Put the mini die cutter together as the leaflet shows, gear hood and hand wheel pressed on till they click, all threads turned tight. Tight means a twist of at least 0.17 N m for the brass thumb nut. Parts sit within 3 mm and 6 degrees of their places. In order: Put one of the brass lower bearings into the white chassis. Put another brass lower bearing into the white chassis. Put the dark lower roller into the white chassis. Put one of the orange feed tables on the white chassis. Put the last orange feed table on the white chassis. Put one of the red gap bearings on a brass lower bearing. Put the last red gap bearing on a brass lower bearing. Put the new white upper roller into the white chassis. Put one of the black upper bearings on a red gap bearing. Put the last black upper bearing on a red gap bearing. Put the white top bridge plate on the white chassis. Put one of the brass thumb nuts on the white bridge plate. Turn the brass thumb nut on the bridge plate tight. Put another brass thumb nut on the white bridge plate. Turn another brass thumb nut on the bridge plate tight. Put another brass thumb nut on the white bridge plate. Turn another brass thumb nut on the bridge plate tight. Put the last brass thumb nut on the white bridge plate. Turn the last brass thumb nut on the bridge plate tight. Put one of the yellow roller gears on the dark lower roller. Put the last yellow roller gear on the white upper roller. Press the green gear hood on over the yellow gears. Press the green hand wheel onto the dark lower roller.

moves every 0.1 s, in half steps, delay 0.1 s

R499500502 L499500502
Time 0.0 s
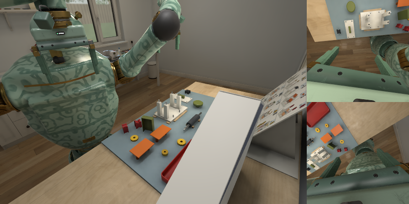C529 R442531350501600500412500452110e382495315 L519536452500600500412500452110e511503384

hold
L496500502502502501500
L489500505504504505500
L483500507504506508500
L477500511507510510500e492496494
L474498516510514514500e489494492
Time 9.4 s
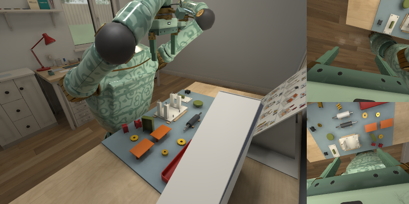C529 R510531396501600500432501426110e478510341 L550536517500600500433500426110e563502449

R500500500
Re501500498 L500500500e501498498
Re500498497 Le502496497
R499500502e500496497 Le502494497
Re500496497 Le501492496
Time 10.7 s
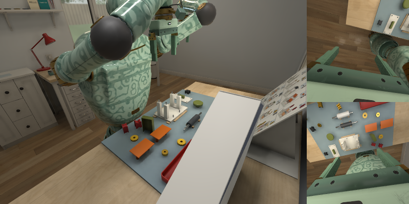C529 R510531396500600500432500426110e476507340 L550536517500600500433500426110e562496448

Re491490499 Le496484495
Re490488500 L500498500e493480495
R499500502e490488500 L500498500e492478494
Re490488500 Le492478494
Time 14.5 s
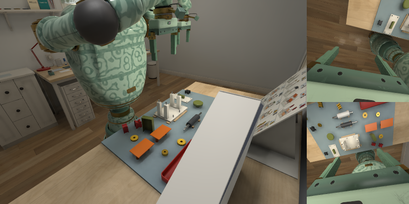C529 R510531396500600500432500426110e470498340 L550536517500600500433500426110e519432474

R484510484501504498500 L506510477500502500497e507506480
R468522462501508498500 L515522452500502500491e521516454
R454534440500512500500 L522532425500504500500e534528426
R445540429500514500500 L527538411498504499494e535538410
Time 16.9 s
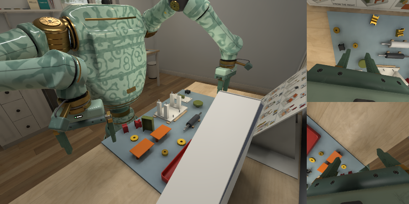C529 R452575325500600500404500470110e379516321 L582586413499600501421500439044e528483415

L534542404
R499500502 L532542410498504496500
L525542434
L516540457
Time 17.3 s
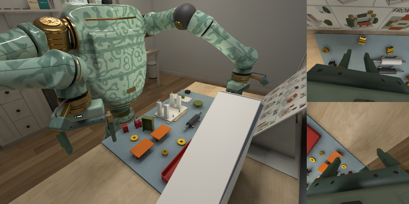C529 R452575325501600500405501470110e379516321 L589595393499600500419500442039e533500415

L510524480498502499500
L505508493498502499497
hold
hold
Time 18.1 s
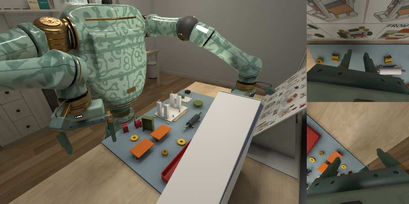C529 R452575325501600500405501470110e379516321 L591601387500600499418500443036e535508416

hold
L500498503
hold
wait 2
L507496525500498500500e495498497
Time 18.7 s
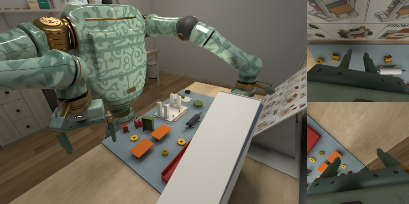C529 R452575325501600500405501470110e379516321 L591601387500600499418500443036e535508416

L517490552500496500500e495490497
L527486579500494500500e507476505
L532486589500494500500e518472513
L528500577e521486515
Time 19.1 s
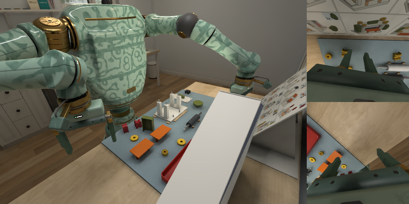C529 R452575325501600500405501470110e379516321 L595599399500600499420500440036e535506416

L518514554500498500500e520500514
L507514527
hold
hold
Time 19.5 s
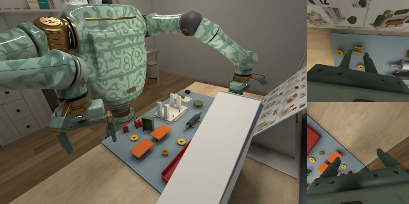C529 R452575325501600500405501470110e379516321 L598601409500600499421500439036e539504419

hold
hold
L500518500502498501500
L500536500
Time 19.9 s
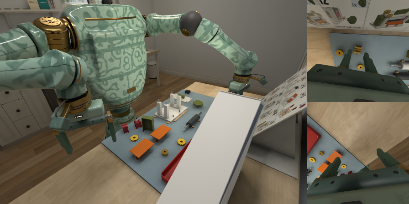C529 R452575325501600500405501470110e379516321 L598601409500600499421500439036e539504419

L500542500502498501500
L502534501
L502520501
hold
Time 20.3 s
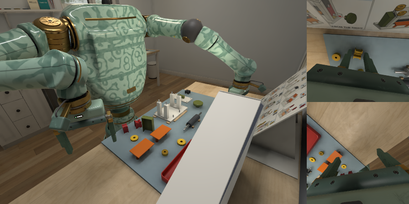C529 R452575325501600500405501470110e379516321 L598609409499600501421500438036e541511420

hold
L497498500500500500464
hold
hold
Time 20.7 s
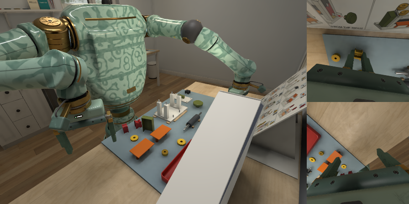C529 R452575325501600500405501470110e379516321 L598609408500600500421500438021e541512421

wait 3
L500474500
L494448501
L470436498500498500500
L439444496500496500500
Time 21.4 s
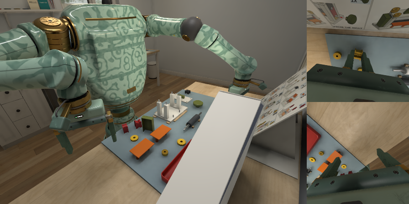C529 R452575325501600500405501470110e379516321 L598604408500600500421500438021e540508419

L415454491500496500500e435430463
L407466492502496501500e451418482
L432482495e475438497
L471494499500498503500e490476500
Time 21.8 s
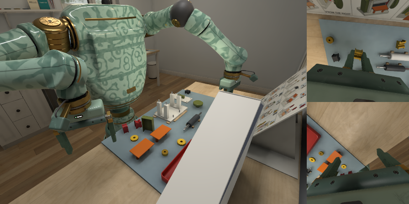C529 R452575325501600500405501470110e379516321 L583595407501600500423501436021e528493413

L494500501e502498501
hold
hold
hold
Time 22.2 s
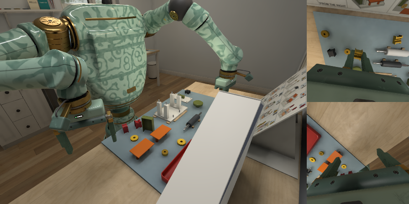C529 R452575325501600500405501470110e379515321 L580594407499600501424500435021e527489413

L500500500
hold
hold
L503498507500498500500
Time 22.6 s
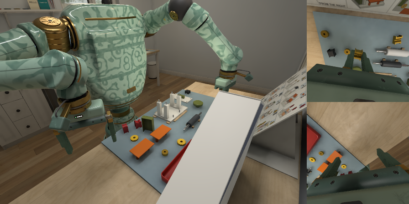C529 R452575325501600500405501470110e379516321 L579594407499600501424500435021e527489413

L510500514500492500500e501510498
L517502524500488500500e506516499
L523502534502484501500e506522499
L531498539502480501500e508532499
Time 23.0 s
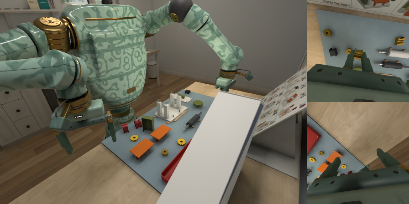C529 R452575325501600500405501470110e379516321 L581595409499600501427500432021e528491413

L535498544500478503500e510538500
L541496546500478503500e515544503
L545490550500478503500e520550507
L550484551500480503500e522554511
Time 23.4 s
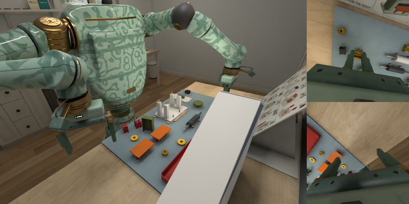C529 R452575325501600500405501470110e379516321 L589594418497600501438499421021e530499413

L552480547500484503500e526558516
L552474540500490503500e528560520
L550468533500496503500e530560524
L544464524499506504500e529560528
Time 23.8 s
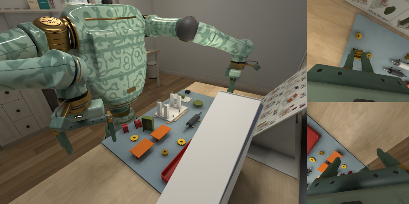C529 R452575325501600500405501470110e379516321 L600590428494600501448498415021e535510416

L537462514499516504500e527558531
L526466504499526504500e521554530
L513470495502534504500e513552527
L500478486502542504500e504552522
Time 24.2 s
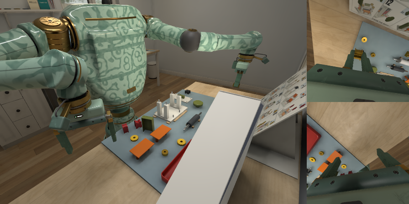C529 R452575325501600500405501470110e379516321 L608583431491600502440496420021e541522422

L490486480501546506500e496552519
L480496480499548504500e491552516
L477504481500546503500e485552514
L472508480500544503500e482548512
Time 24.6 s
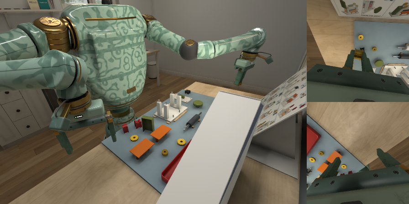C529 R452575325501600500405501470110e379516321 L607580428489599506421495439021e540533426

L472514485500542503500e482546512
L473516486500540503500e482542512
L475516490500534503500e483538513
L479514492500528503500e486532512
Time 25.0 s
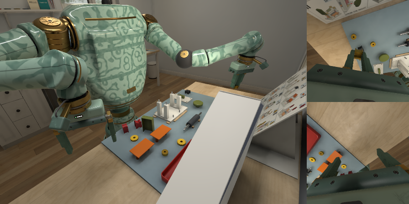C529 R452575325501600500405501470110e379516321 L601582424491599511405494471021e536543429

L484512496502520501500e489524512
L487508498502514501500e491516509
L493504500500508500500
hold
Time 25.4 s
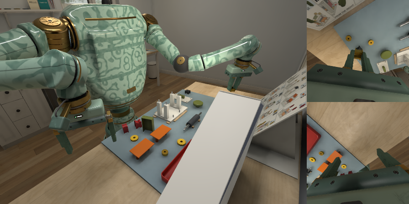C529 R452575325501600500405501470110e379516321 L597585422491599513401493487021e534548431

hold
hold
L502498501500498500500
L509496504498492499500
L520492507496482499500e523498516
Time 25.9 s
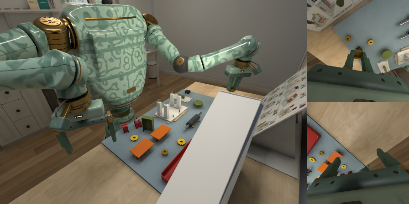C529 R452575325501600500405501470110e379516321 L597585422492599513401493488021e533549432

L531490512492472497500e535498530
L538488515492466494500e540500541
L540486514491460491500e539504548
L533488512491458491500e535512554
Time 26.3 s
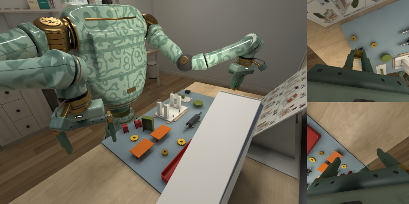C529 R452575325501600500405501470110e379516321 L603584424492599508405494470021e540548437

L523492509490460490500e526520560
L510498507490464490500e518528567
L498504506490468490500e512534575
L489510505491474491500e511534581
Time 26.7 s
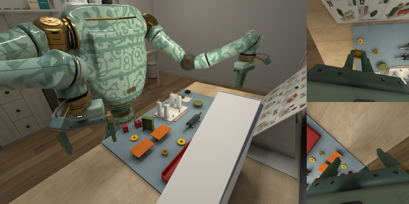C529 R452575325501600500405501470110e379516321 L608582426498600500417498445021e546552449

L482514504495478494500e508528582
L479516505496482495500e505522572
L479514505496488495500e501516557
L486510502497494498500e500510534
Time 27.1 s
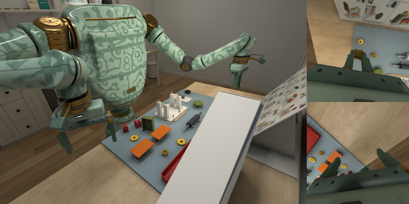C529 R452575325501600500405501470110e379516321 L605585427503600497427500432021e547558465

hold
hold
hold
L499498502
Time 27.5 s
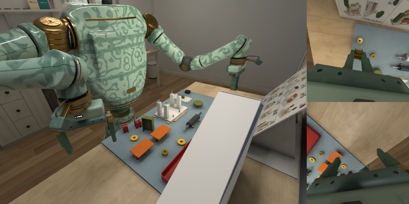C529 R452575325501600500405501470110e379516321 L603586427504600495429500430021e547559470

Le503498510
Le518486533
Le532474552
L500498503500498500500e536464560
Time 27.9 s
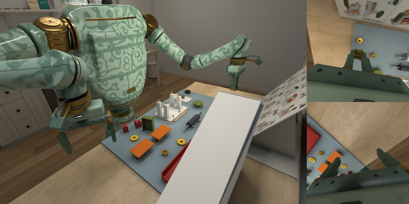C529 R452575325501600500405501470110e379516321 L603586427505600496429500430021e549558472

Le535458554
Le533454551
Le532450545
Le530448541
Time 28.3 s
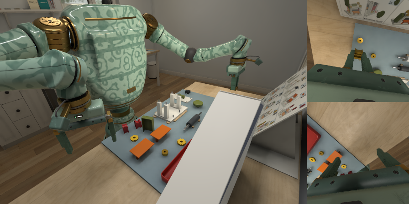C529 R452575325501600500405501470110e379516321 L603586427505600496429501429021e556550483

Le527446534
Le525448527
Le523448524
Le519448518
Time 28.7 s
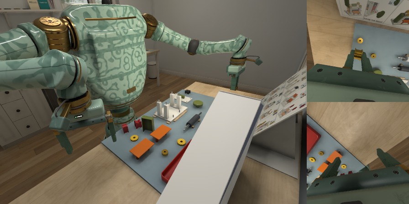C529 R452575325501600500405501470110e379516321 L603586427505600496429501430021e562539490

L500498503
hold
hold
hold
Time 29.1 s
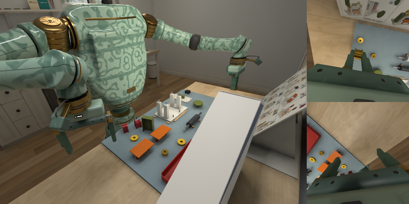C529 R452575325501600500405501470110e379516321 L603586427505600496429500430021e564533493

L484480496
L461464489
L431468483500498500500
L407484475502498501500
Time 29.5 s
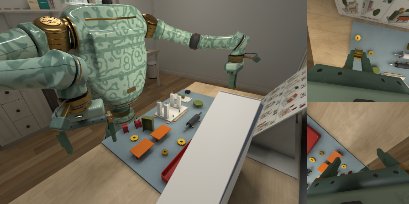C529 R452575325501600500405501470110e379516321 L598582426505600496429500429021e565531494

L393494470
L389494470502498504500
L388494471
L389496470
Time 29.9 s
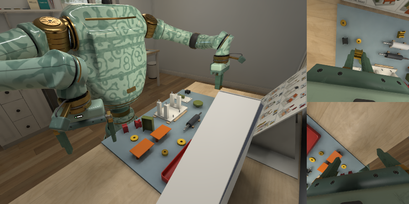C529 R452575325501600500405501470110e379516321 L576580420504600497430500428021e565531494

L389496470502498501500
L389494470
L389494470502498504500
L389496470
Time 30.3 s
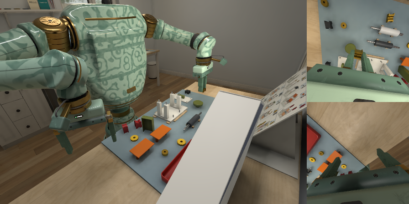C529 R452575325501600500405501470110e379516321 L553579414504600498431501428021e565531488

L389496470
L389494470500498503500
L391494471
L393494470e484502412
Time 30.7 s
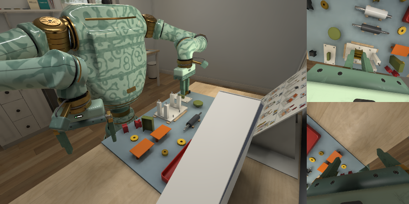C529 R452575325501600500405501470110e379516321 L530578408502600499432501427021e565531473

L401496473502498501500e479502413
L410496478e475500421
L434498482
L457506489
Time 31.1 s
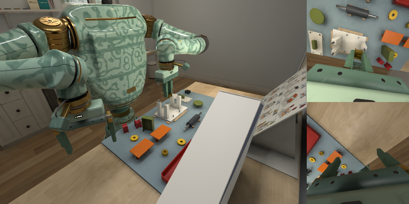C529 R452575325501600500405501470110e379516321 L510578403502600500433501426021e561531455

L479522495
L491534499
L497526500
hold
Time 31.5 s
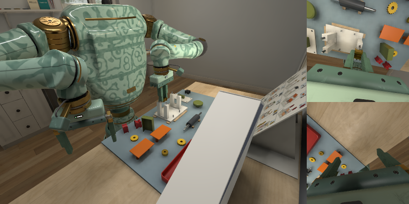C529 R452575325501600500405501470110e379516321 L506583402501600500433501426021e558534451

hold
hold
L496506502500500503500
L493512503501500506500
L496516502
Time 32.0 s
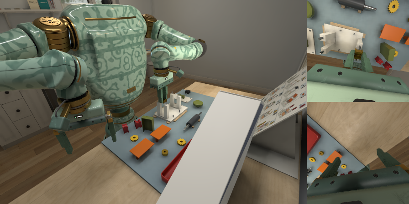C529 R452575325501600500405501470110e379516321 L505584402500600501433500426021e558535452

L499512502
L499506502
hold
hold
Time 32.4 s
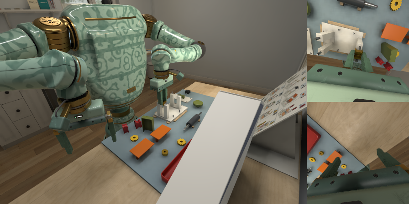C529 R452575325501600500405501470110e379516321 L505586402499600501433499426021e557538453

L499518502
L499538502e488536513
L499550502e483546517
L500550500
